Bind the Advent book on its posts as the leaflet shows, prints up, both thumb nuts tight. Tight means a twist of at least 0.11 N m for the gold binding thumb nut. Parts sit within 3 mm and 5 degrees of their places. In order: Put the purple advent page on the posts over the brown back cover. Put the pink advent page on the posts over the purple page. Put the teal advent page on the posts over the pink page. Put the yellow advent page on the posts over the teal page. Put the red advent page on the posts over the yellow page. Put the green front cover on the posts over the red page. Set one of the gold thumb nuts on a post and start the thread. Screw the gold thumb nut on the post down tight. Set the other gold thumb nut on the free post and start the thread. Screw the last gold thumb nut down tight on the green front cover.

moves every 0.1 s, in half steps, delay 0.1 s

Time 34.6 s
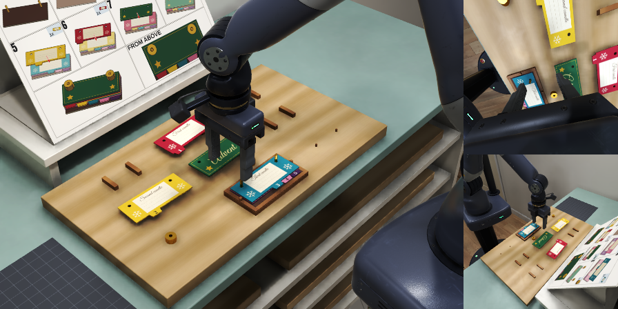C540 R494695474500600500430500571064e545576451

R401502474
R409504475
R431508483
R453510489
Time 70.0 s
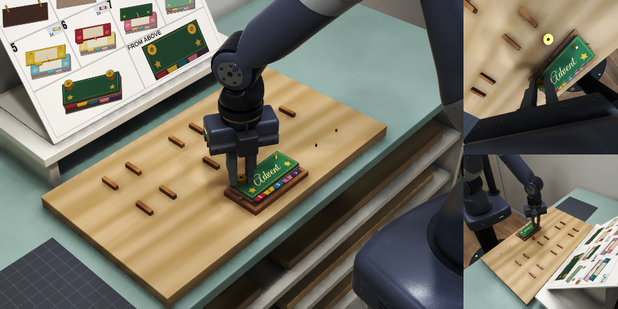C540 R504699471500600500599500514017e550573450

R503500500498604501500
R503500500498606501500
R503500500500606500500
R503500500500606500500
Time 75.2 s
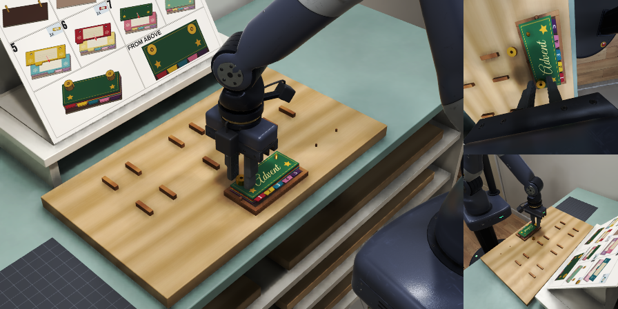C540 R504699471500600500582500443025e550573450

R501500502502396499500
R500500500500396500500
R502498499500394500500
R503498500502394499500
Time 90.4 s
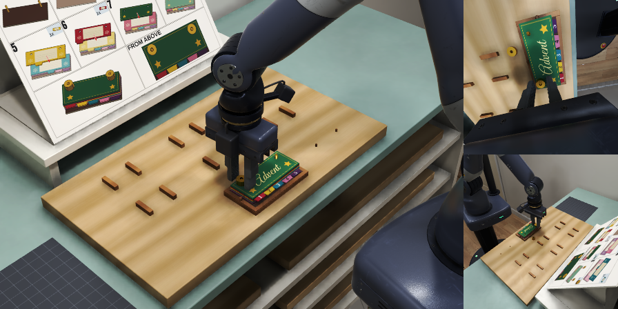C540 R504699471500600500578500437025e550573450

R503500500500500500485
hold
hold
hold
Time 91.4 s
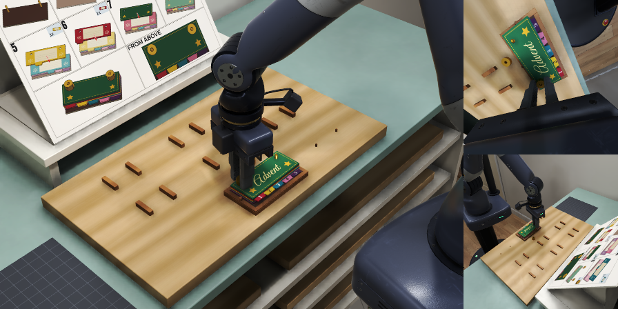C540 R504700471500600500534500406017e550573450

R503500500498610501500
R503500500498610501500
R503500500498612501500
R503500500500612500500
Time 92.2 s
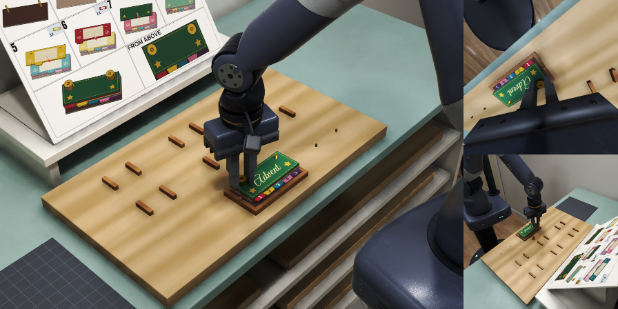C540 R504700471500600500407500464017e550573450

R503500500500612500500
R503500500498614501500
R503500500498612501500
R503500500500612500500
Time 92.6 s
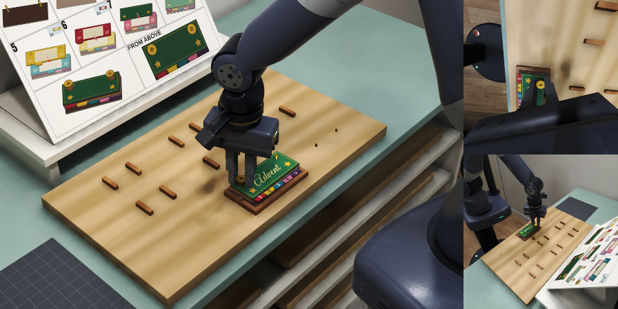C540 R504700471500600500411500545017e550573451

R503498500500612500500
R503498500500606503500
R503498500501566502500
R502500499500524500500
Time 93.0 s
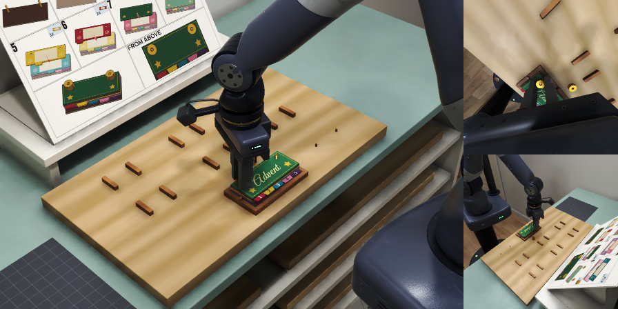C540 R504700472500600500467500594017e550573451

R502500499
hold
R503498500500500500510
hold
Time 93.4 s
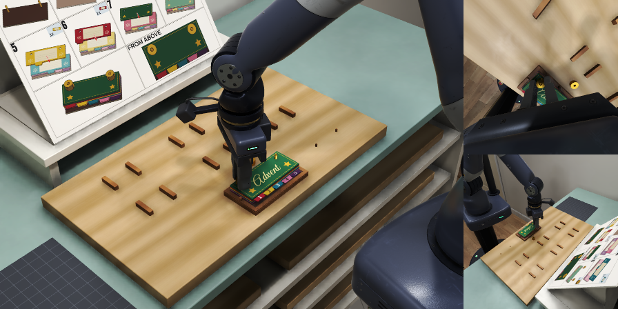C540 R504700471500600500471500596017e550573451

hold
hold
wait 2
R502488499500490500507
R501476502500476500500
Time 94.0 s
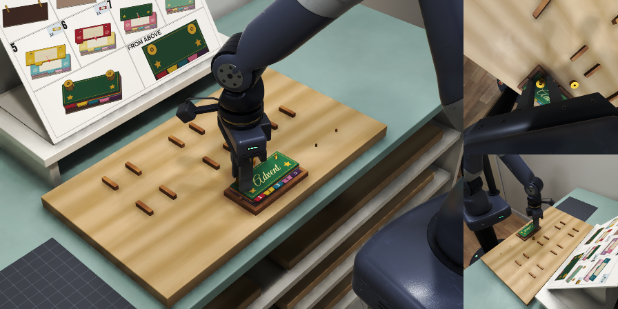C540 R504699471500600500471500596027e550573451

R503476508500448500500
R506482513500422500500
R506488521500410500500
R507494528500404500500
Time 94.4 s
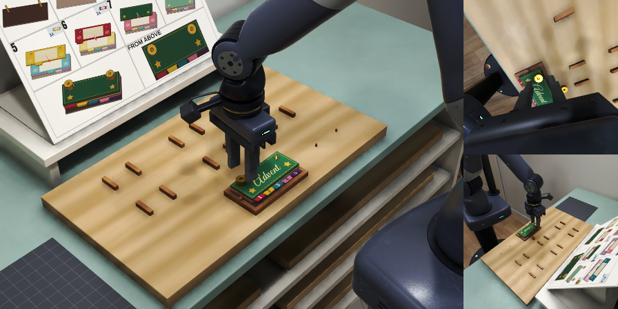C540 R505695474500600500426500567034e553571450

R509498531500404500500
R510500533502402499500
R510500533502400499500
R510500533502400499500
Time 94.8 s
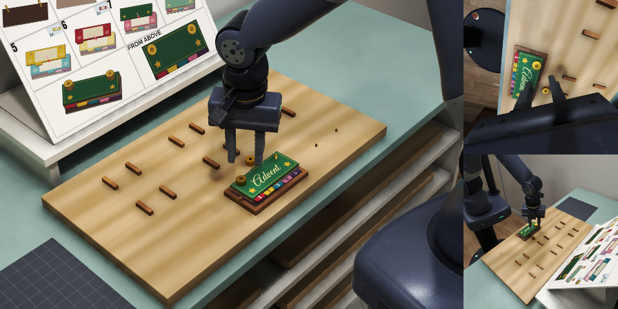C540 R506695481500600500400500501034e554572453

R509502531500402500500
R508504532500402500500
R508504529502408499500
R508506527502416499500
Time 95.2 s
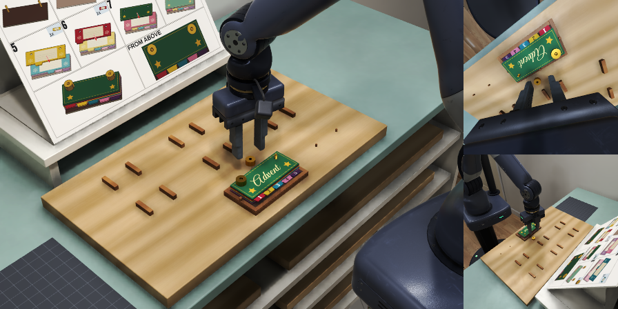C540 R508696488500600500424500435034e554573457

R506506521500432500500
R504504515500454500500
R502500506500478500500
hold
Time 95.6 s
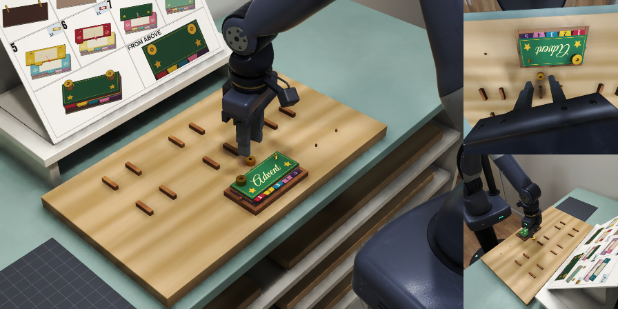C540 R508697491500600500451500413034e553574459

hold
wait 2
R503516500500500500496
R502532499
R502538499
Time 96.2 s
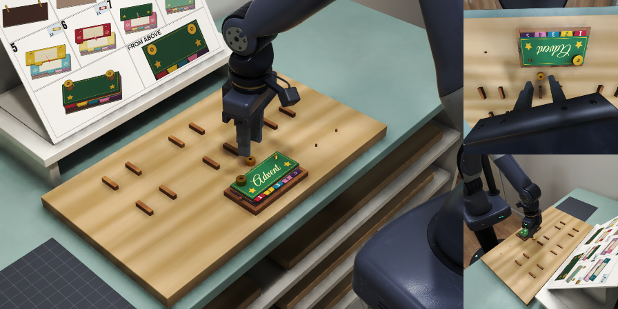C540 R508699491500600500452500412030e551576460

R502532499
R502522499
R502510499
hold
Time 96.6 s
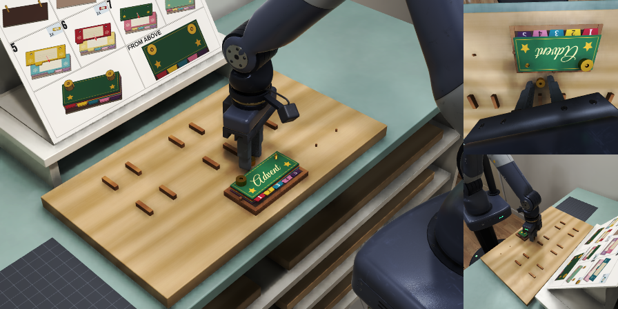C540 R508705491500600500452500412030e548578462

hold
R501498502500500500484
hold
hold
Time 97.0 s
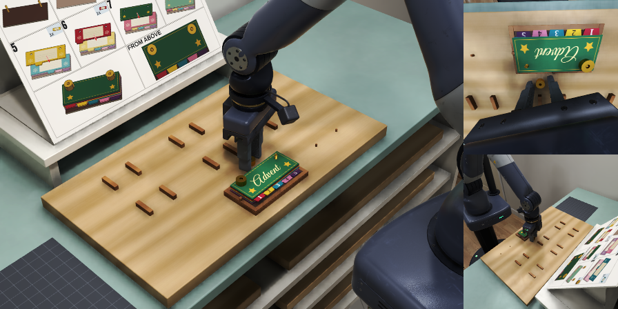C540 R508705491500600500452500412023e548578462

hold
hold
hold
R502482499500494500496
R502468499500482500500
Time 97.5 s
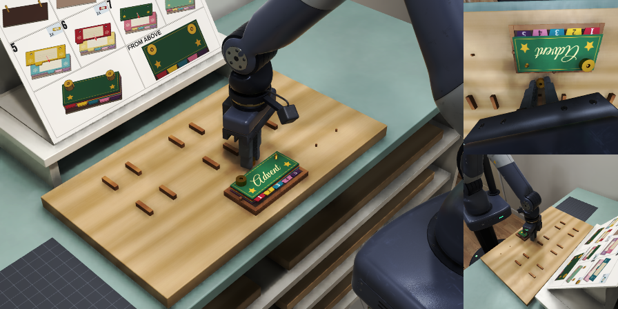C540 R508705491500600500452500412017e548578462

R504466499500452500500
R504472499500422500500
R506476498502406499500
R507478499502402499500
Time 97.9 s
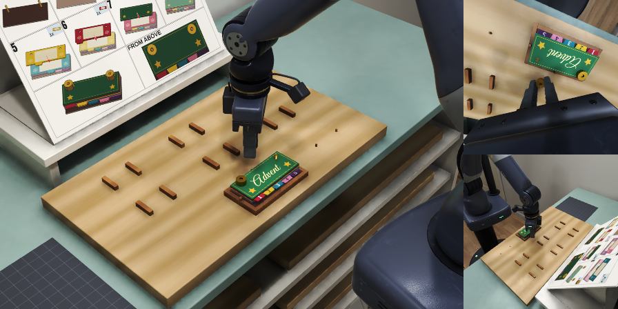C540 R509698491500600500502500400017e553574459

R510480497500398500500
R510482497500398500500
R513482497502398499500
R516486495502398499500
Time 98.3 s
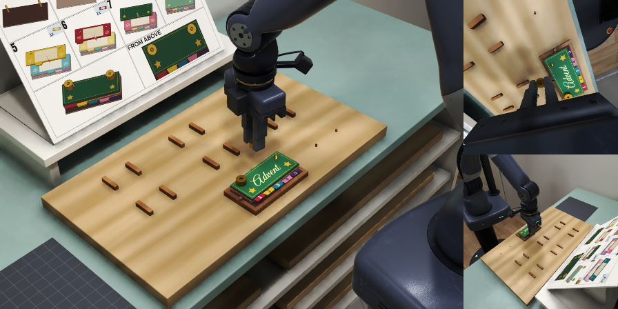C540 R510695490500600500563500423017e555573458

R518488494500400500500
R519490495499398498500
R521490494500398497500
R522494493502400499500
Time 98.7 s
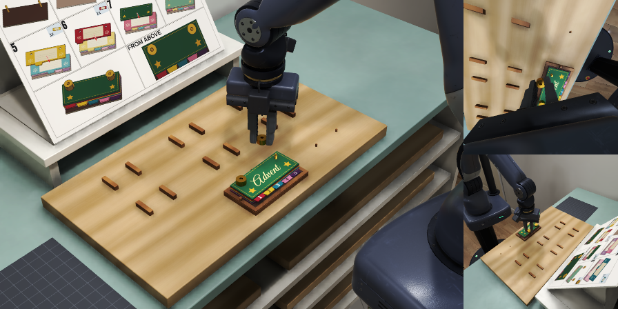C540 R514692489500600500599500487017e559570456

R522496493500404500500
R523496494500410500500
R519498495500428500500
R515500496500452500500
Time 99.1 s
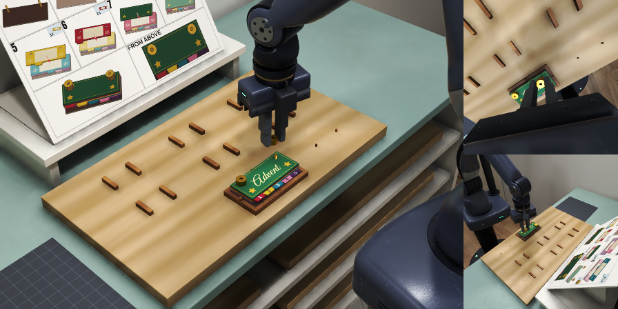C540 R518691488500600500585500553017e562569454

R509500498500476500500
R503498500500492500500
hold
hold
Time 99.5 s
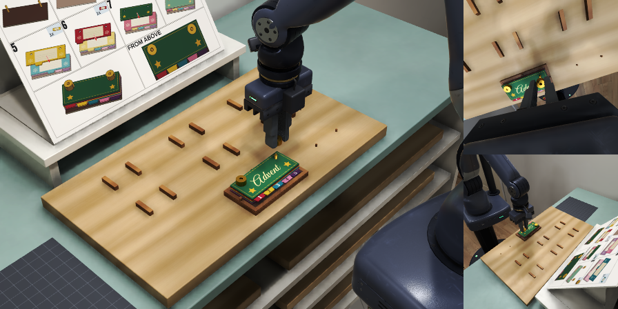C540 R520691487500600500575500566017e563568454

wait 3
R502512499
R500526497
R500528497
R502522499
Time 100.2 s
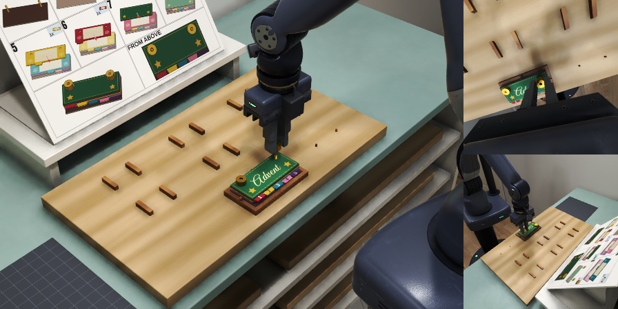C540 R519696487500600500575500566017e560570456

R503514500
R503510500
R503508500
R503508500
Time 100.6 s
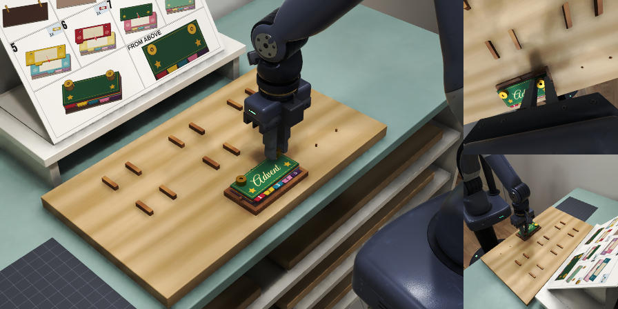C540 R519698487500600500575500566017e558571457

R500504500
hold
hold
hold
R501500502500542500500
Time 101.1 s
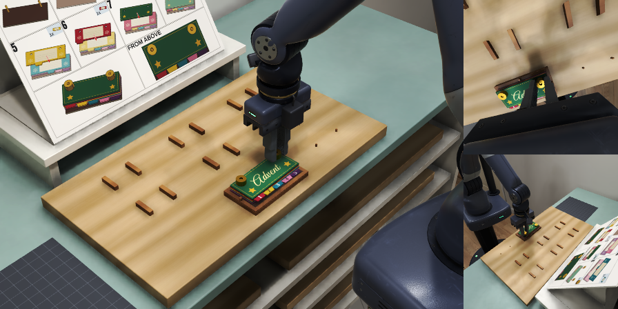C540 R519699487500600500575500566017e558571457

R501500502500586500500
R503500500498604501500
R502500499500606503500
R502500499501606502500
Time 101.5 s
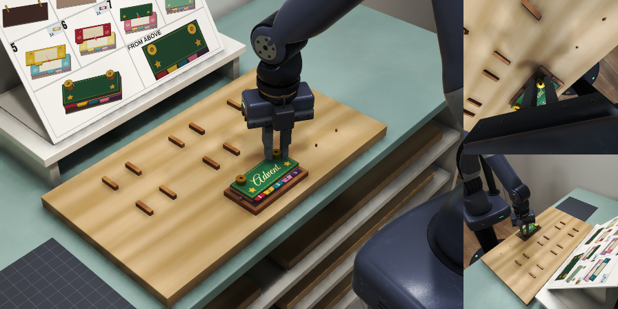C540 R519699487500600500600500501017e558571457

R503500500500604500500
R503500500498604501500
R503500500498606501500
R503500500500606500500
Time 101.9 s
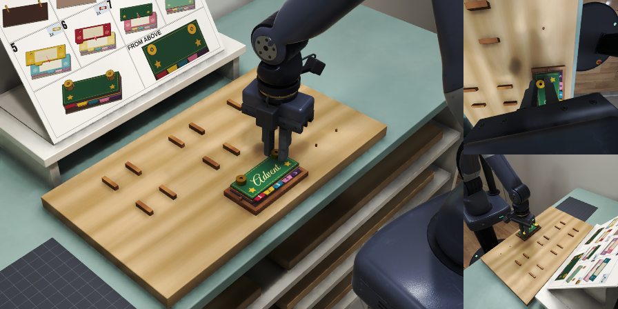C540 R519699487500600500578500438017e558571457

R503500500500606500500
R503500500500604500500
R503500500500606503500
R503500500500606503500
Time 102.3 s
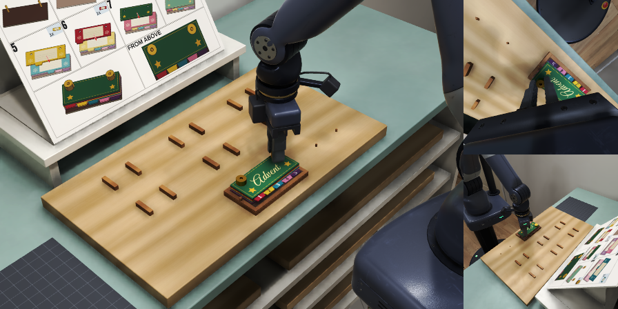C540 R519699487500600500501500400017e558571457

R503500500498606501500
R503500500500606500500
R503500500500604500500
R502500499498604501500
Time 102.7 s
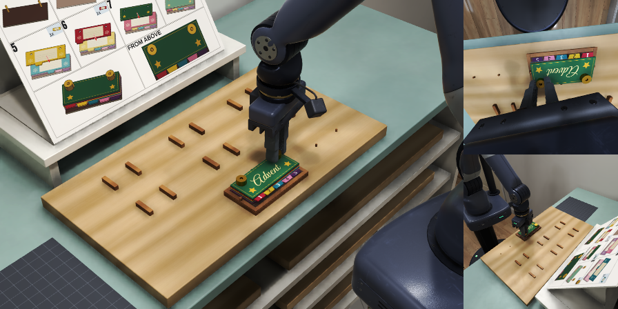C540 R519699487500600500438500422017e558571457

R502500499498606501500
R502500499500606500500
R502500499501606502500
R503500500500604503500
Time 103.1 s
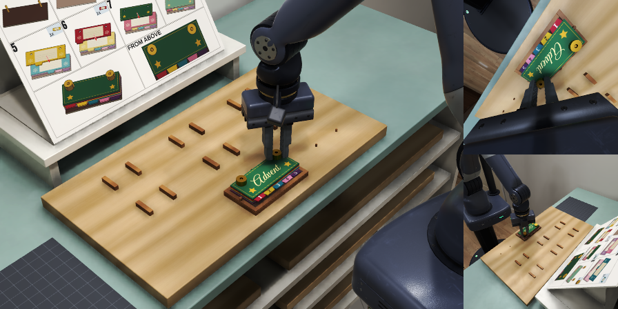C540 R519699487500600500400500499017e558571457

R503500500500604503500
R502500499498606501500
R502500499500606500500
R500500500500606500500
